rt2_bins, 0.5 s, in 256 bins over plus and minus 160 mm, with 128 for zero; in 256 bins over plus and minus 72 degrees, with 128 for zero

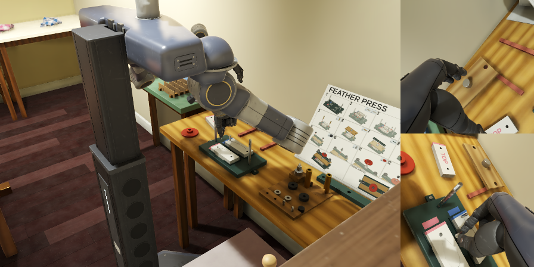R 332 69 109, 0 0 -100, 85 53 -1, 0, tips 15 37 124, 16 53 125, 6 45 63, -10 43 56, -22 42 51. L 479 222 238, 0 0 -100, -94 34 0, 96, tips 15 12 123, 21 -106 124, 4 -106 125, -13 -107 122, -28 -104 102. Base. Camera -395 -869 807, 48 72 -51, 82 -57 -3

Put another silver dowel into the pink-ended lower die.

0 124 138 101 128 128 124 255 128 128 128 128 128 128 128 128 128 128 128 128 128 128 128 128 128 128 128 128 128 0 128 128 128 128 128 128 128 128 128 128 128 128 128 128 128 128 128 128
